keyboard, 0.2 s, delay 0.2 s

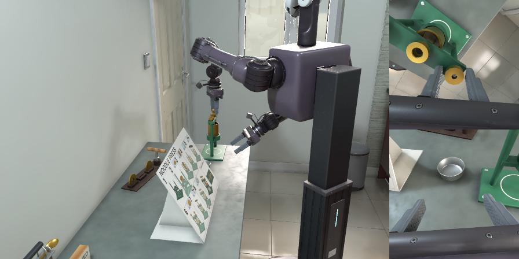R 173 706 1605, -82 57 -7, -9 0 100, 93. L 87 585 1821, 0 100 0, -33 0 94, 36. Base. Camera 809, -1 36 93, 100 3 0

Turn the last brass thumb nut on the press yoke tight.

L> e4 x36
